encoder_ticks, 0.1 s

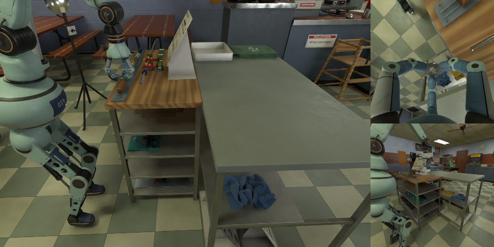R joints 10 16 114 2 43 -36, 415 -72 983, 0 1 -100, 91 41 0, 28, tips 0 -20 133, 20 11 132, -20 11 131. Torso joints 288. Base. Camera 639 -963 1332, 5 83 -56, 100 -6 0
2161,2234,3347,2074,2535,1641,28,0,-20,133,20,11,132,-20,11,131,288,0,0,2048

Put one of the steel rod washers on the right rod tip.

2162,2234,3347,2075,2535,1638,13,0,-19,132,16,10,130,-16,10,130,288,-1,18,2043
